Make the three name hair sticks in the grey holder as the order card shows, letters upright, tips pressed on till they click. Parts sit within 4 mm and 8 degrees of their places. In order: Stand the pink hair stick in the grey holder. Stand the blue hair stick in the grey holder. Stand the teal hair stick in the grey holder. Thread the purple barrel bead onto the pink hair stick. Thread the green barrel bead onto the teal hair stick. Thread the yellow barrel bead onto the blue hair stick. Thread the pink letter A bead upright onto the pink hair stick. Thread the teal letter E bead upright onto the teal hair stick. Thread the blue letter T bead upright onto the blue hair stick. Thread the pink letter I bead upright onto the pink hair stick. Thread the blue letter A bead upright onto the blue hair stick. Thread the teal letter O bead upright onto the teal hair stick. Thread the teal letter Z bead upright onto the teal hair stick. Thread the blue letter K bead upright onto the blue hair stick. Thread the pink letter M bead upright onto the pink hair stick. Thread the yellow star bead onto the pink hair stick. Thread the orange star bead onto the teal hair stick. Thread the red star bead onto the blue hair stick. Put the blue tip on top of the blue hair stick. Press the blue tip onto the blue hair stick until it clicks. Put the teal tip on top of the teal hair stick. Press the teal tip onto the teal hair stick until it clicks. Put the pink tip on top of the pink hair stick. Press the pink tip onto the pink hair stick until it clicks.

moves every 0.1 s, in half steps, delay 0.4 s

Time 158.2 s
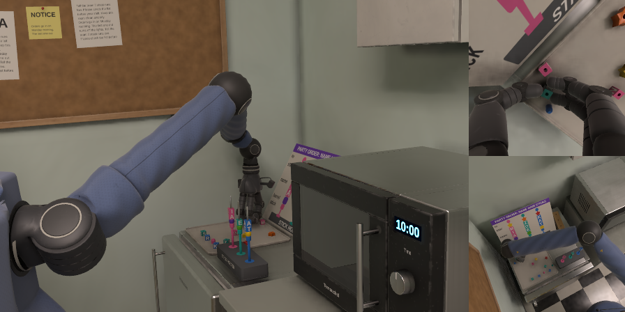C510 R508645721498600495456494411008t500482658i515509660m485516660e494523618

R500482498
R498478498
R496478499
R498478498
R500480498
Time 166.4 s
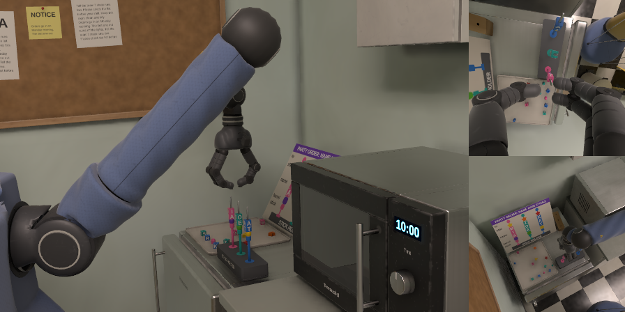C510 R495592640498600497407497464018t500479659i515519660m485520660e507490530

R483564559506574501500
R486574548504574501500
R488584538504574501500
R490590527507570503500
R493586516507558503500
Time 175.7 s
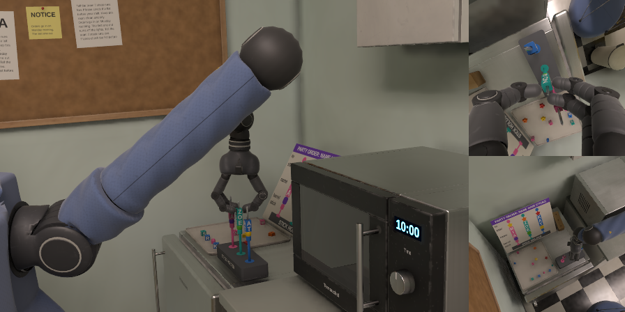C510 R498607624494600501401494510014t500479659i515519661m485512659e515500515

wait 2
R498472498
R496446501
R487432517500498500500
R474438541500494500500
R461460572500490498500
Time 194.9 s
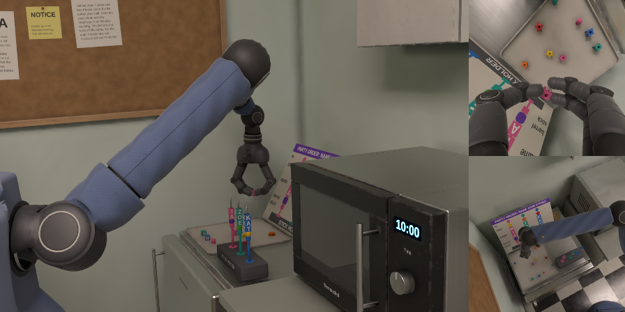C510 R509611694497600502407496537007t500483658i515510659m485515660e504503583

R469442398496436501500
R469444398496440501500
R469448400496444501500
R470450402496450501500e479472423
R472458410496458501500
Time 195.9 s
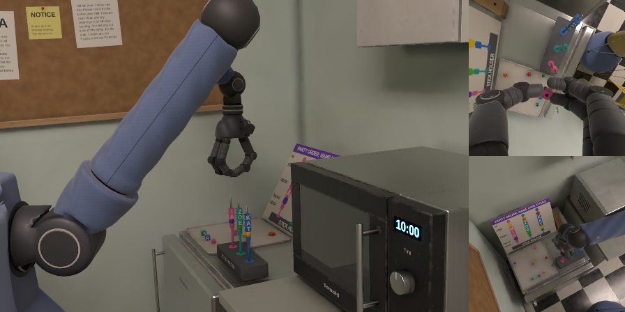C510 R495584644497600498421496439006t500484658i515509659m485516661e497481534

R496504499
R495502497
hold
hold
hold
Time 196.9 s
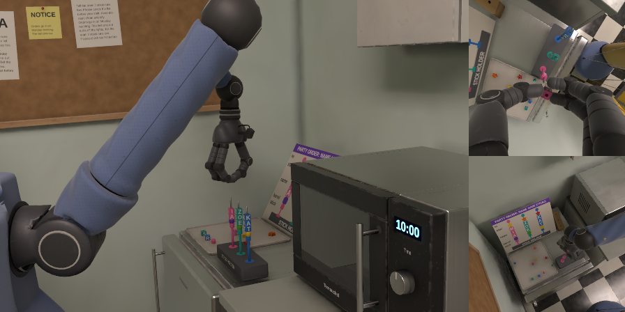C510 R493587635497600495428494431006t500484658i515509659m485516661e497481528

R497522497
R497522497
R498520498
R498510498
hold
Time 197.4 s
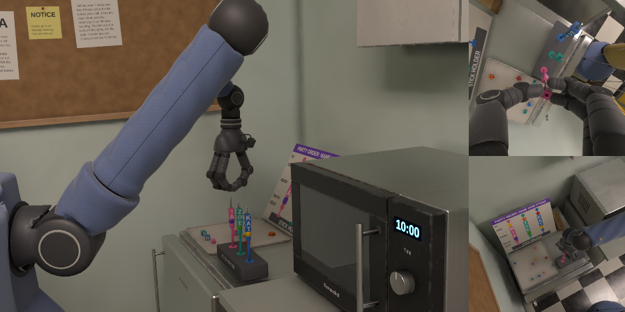C510 R493594636497600495429494430006t500484658i515509659m485516661e500484530

hold
hold
R498500498
R498518498
R498534498
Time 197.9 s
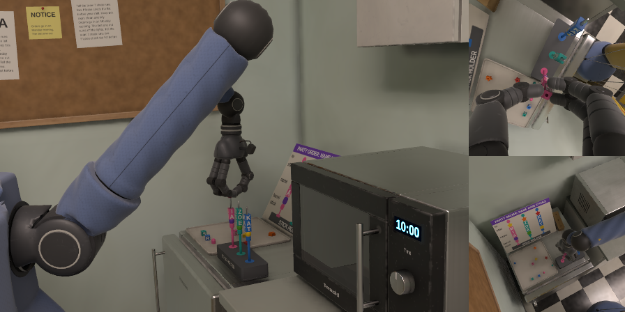C510 R493598636497600495429494430006t500484659i515509659m485516661e503486531

R500536498
R500528498t500501499m500498499
R497514497m500499500
Rt500499500i500501500m500501500
Rt500498500i500503500m500502500
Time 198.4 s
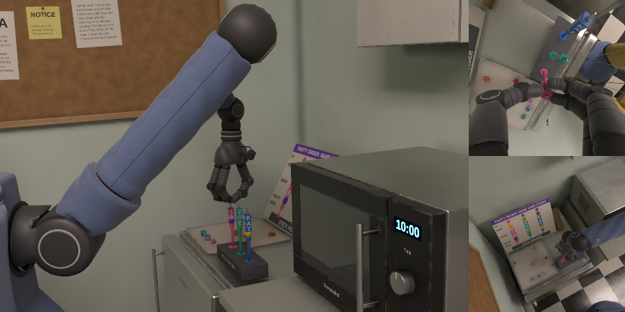C510 R493603636497600495429494430006t500484659i515509659m485516661e505488532

Rt500496500i500504500m500504500
Rt500495500i500505500m500505500
Rt500497500i500507500m500502499
Rt500499500
Ri500504501
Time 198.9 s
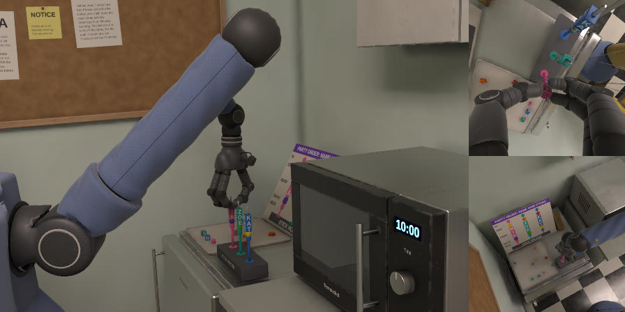C510 R493606636497600495429494430009t500482658i515511659m485517661e507490533

hold
hold
Ri500501500
hold
hold
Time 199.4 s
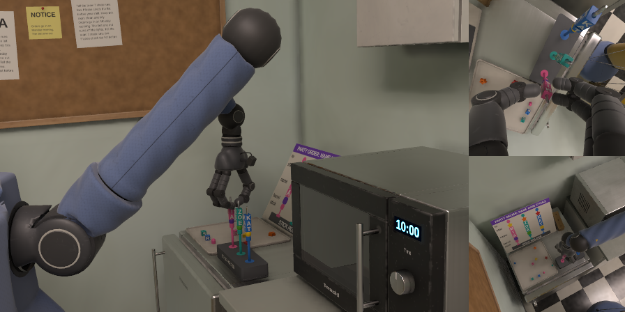C510 R493606636497600495429494430018t500478658i515518660m485520660e507490533

hold
hold
R498472498
R498448502
R500436520500506500500
R507444548500516500500
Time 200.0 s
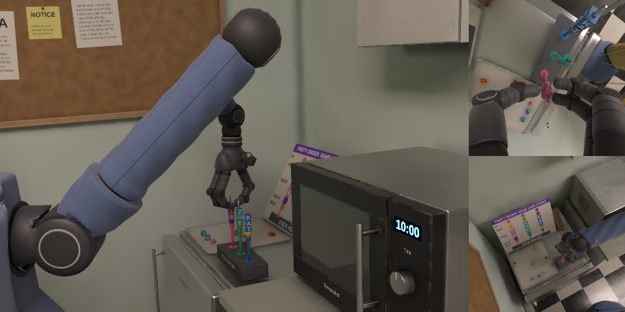C510 R493606636497600495429494430019t500478658i515519660m485520660e507490533

R512474579500526500500e504508573
R516508599500532500500e525536595
R519534604502538500500e527544601
R516548599502542498500e520542596
R511558588502544498500
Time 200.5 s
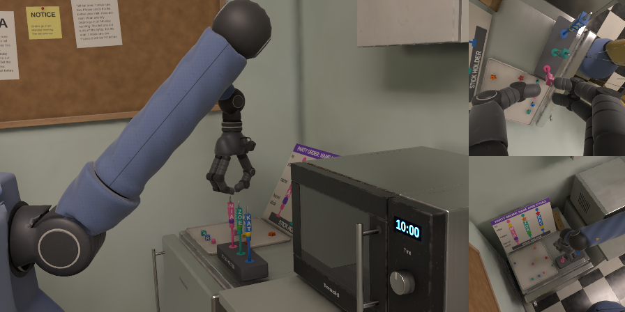C510 R494595641496600496425494434019t500478658i515519660m485520660e501485535

R510572580502546500500
R509584566504544499500
R509592551504538499500
R506586534504532499500
R502578518504526499500
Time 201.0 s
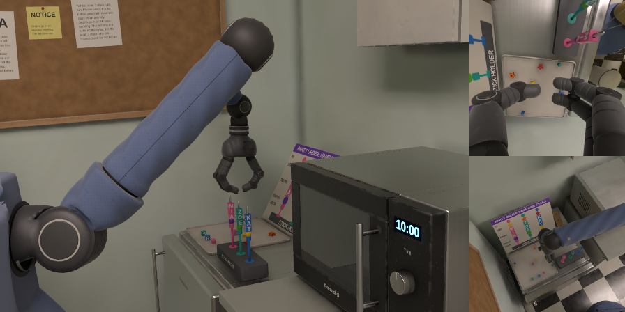C510 R498602666495600496408494461018t500478658i515519660m485520660e505494562

R497562507504516501500
R496548499502510502500
R498530498
R498516498
R498506498
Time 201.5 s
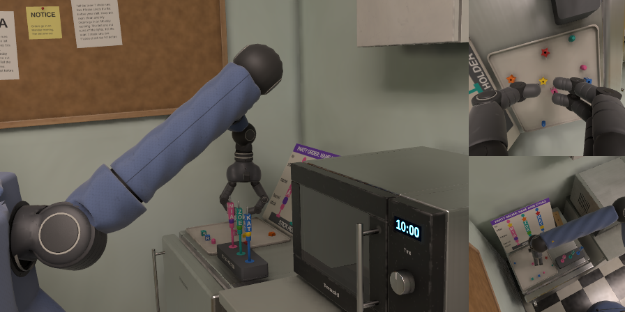C510 R501627682495600498400495497018t500478658i515519660m485520660e511508576

hold
hold
hold
R502512498500498500500
R503524497500496500500
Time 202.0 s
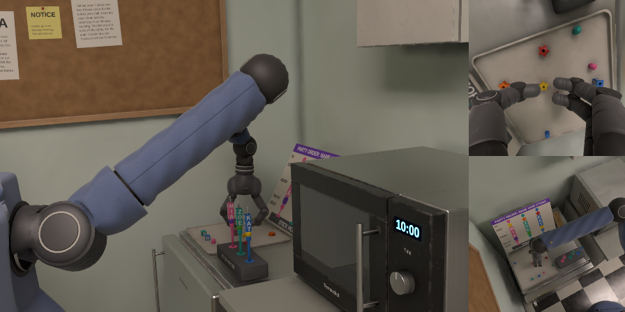C510 R501636682494600499400494501018t500478658i515519660m485520660e514513578

R502532498
R500530498
R497526497
R497518497
R498508498
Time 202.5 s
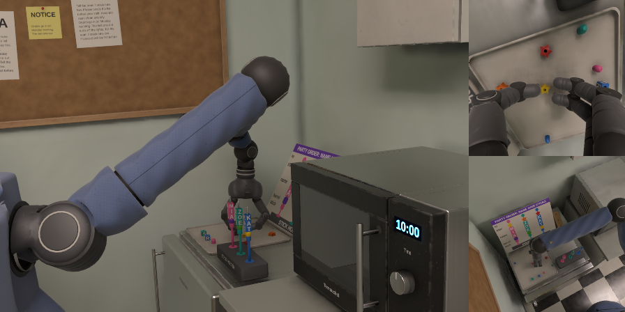C510 R501640682494600499400494500018t500478658i515519660m485520660e515514578

hold
R498500498t500500501
hold
hold
R498498498
R498494498t500503501i500496500m500496500
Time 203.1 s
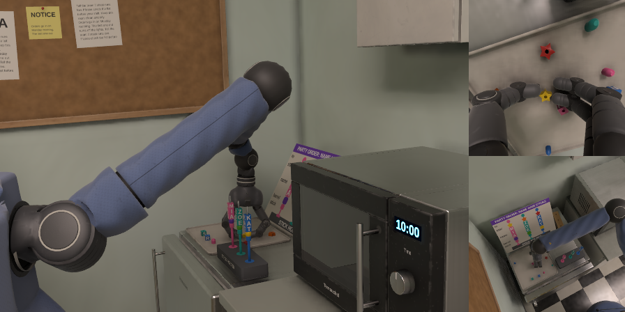C510 R502645682494600499400494500018t500479658i515519660m485520660e516517580

Rt500504501i500495500m500495500
Rt500504500i500495500
R497496497t500504500i500495500m500495500
Rt500503500i500495500m500495500
Rt500499500i500495500m500501500
Ri500495500
Rt500501499i500500499m500498499
Rt500503499i500500499m500496499
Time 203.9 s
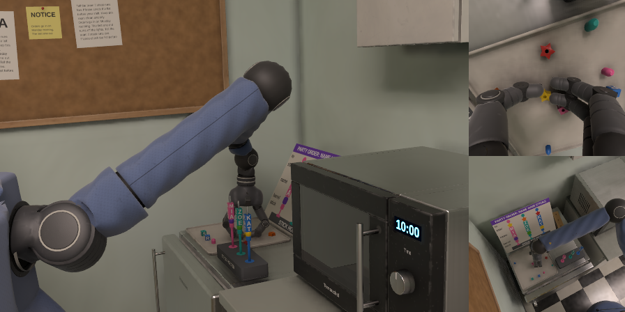C510 R502645682494600499400494500008t500483659i515514660m485515660e516517580

hold
R498496498
R498494498
R498490498
R498486498
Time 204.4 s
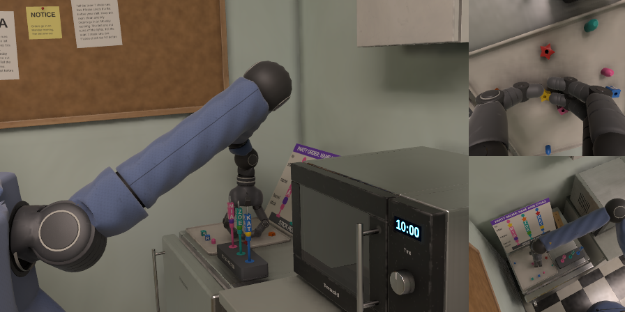C510 R501645682494600499400494500006t500484659i515509659m485514660e516517580

R498484498
R498480498
R500476498
R500476498
R498480498
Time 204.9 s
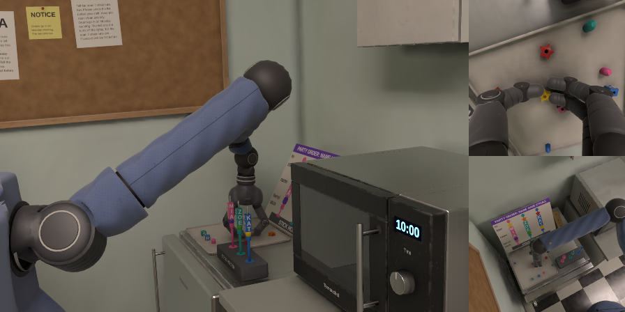C510 R501644682494600499400494500005t500484659i515509659m485514660e516516579

R498486498
hold
hold
hold
R497474495500498498500t500503499
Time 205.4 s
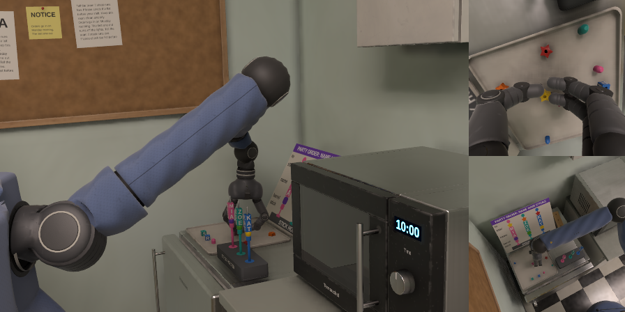C510 R501639682494600499400494500005t500484659i515509659m485514660e515514578

R496448491500494498500
R491428479502490500500m500496499
R490422463500486500500
R486414448500484500500
R482412438498482500500
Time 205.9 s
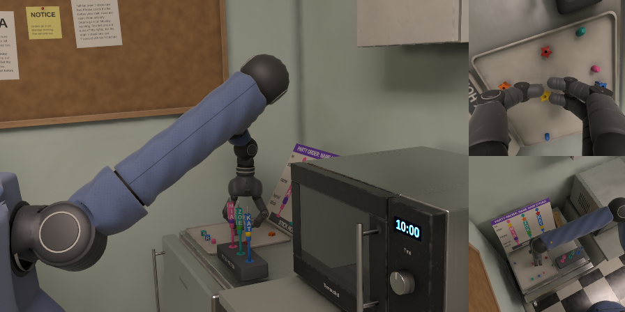C510 R501635682495600499400495498005t500484659i515509659m485514660e514513578

R480416431498478500500
R479418427498478498500
R477422423498478498500
R476424421498478500500
R478428419496480501500
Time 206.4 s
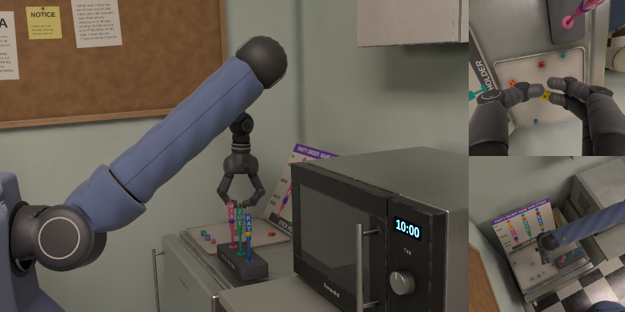C510 R499616671494600499401494486005t500484659i515509659m485514661e512503563

R479434423496482501500
R478444429498484500500e466460438
R482458436498488500500e461458445
R486482454498492498500
R492506473
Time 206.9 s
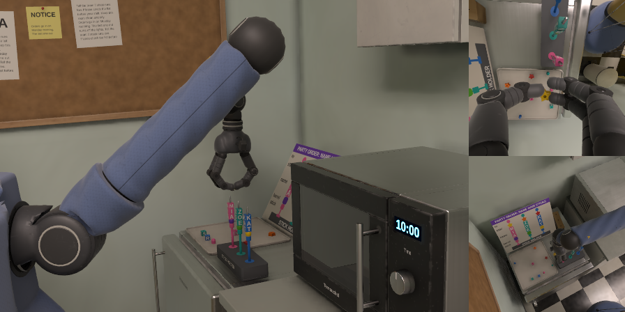C510 R493595648495600498406495465005t500484659i515509659m485514661e509494542

R497516486
R499512494498500502500
hold
R495500497
hold
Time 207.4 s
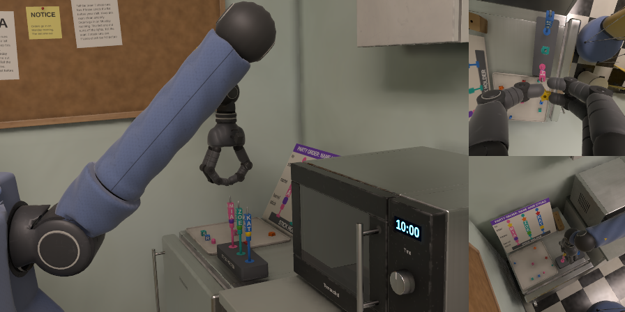C510 R490589637496600498409495458005t500484659i515509659m485514661e504488528

R498498498
hold
hold
R506502492
R512504489
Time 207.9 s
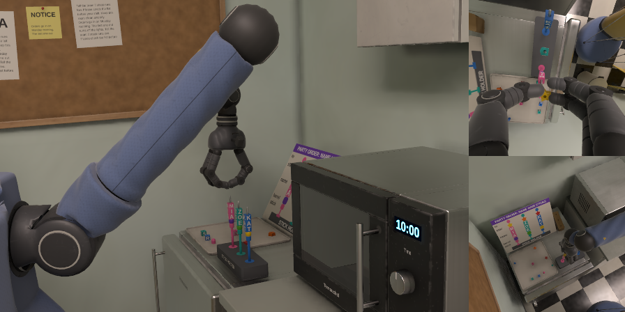C510 R490591636495600497410494458005t500484659i515509659m485514661e505489528

R510506492
R505508495
hold
R498502498500500498500
hold
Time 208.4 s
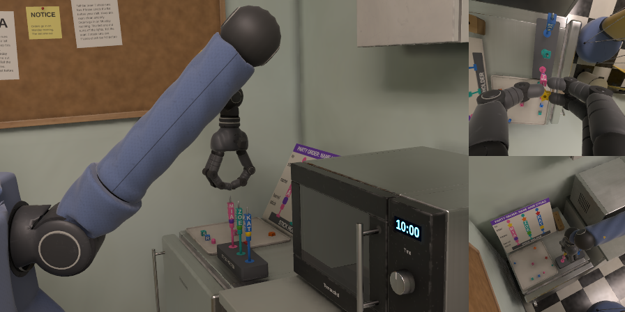C510 R492592635495600497410494458005t500484659i515509659m485514661e506489527

hold
hold
R499506496
R497516497
R497518497
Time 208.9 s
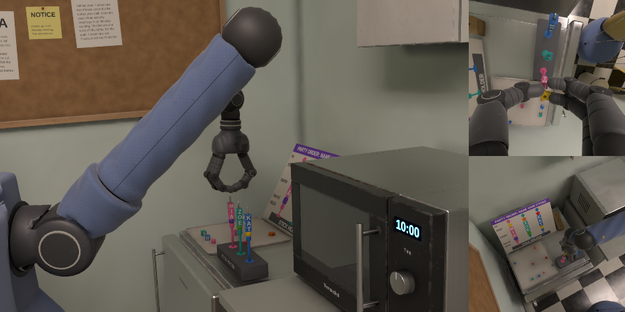C510 R492594635495600497409494458005t500484659i515509659m485514661e507490528

R498514498
R498506498
hold
hold
hold
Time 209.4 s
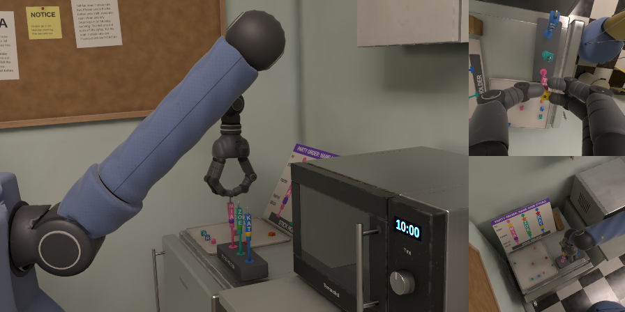C510 R493598635495600496409494458005t500484659i515509659m485514661e508492528

R499508496
R499518496
R500518498
R498512498t500502499m500497498
R497506497t500501500m500499500
Rt500499500i500501500m500501500
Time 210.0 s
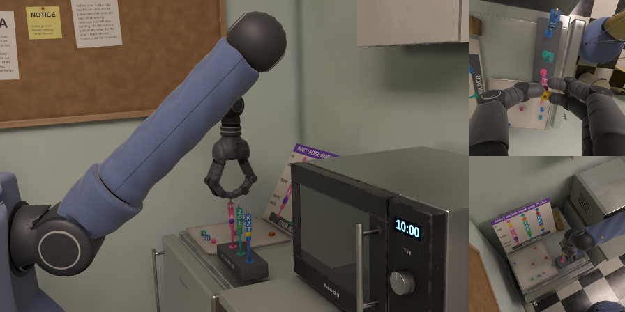C510 R493599635495600497409494458005t500484659i515509659m485514661e509493528

Rt500498500i500503500m500502500
Rt500496500i500504500m500504500
Rt500495500i500505500m500505500
Ri500507501
Rt500498499m500502499
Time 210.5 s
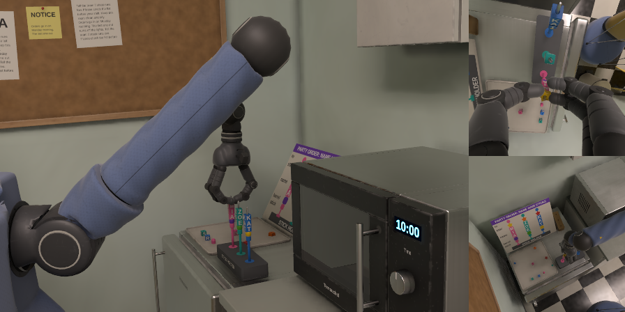C510 R493603634495600497409494458005t500484659i515510659m485515661e511494529

hold
Ri500502500
hold
hold
Rt500501500
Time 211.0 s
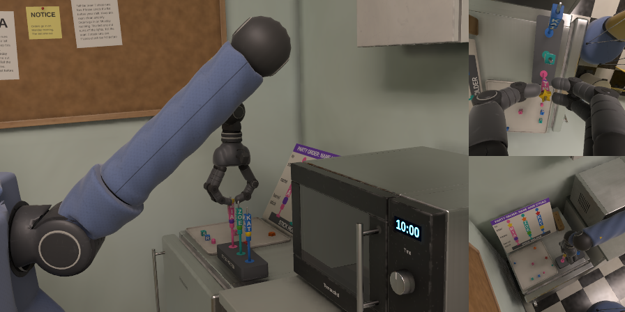C510 R493603634495600497409494458017t500479659i515517660m485520661e511495529

hold
hold
R498470498
R501448506500494500500
R518458535502476500500
R538488567502458500500
